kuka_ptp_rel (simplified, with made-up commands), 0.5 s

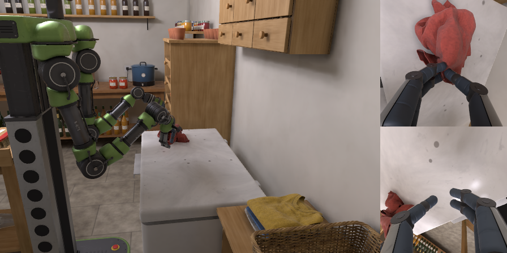R joints -26 5 121 24 -76 164, 478 55 954, 9 27 -96, -63 -73 -26, 22, tips 0 -20 145, 12 19 146, -12 19 146. L joints 24 -11 139 19 -69 161, 469 336 977, 38 4 -92, 92 3 38, 0, tips 0 9 146, 12 -3 147, -12 -6 147. Torso joints 607. Base. Camera 392 -1234 1484, 14 94 -32, 99 -14 1

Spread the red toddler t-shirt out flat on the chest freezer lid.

R: PTP_REL {A1 8.75, A2 -3.93, A3 1.78, A4 10.12, A5 3.69, A6 -3.06}
L: PTP_REL {A1 -5.03, A2 7.98, A3 1.29, A4 0.62, A5 -5.62, A6 0.35}
L: GRIP(0.5)
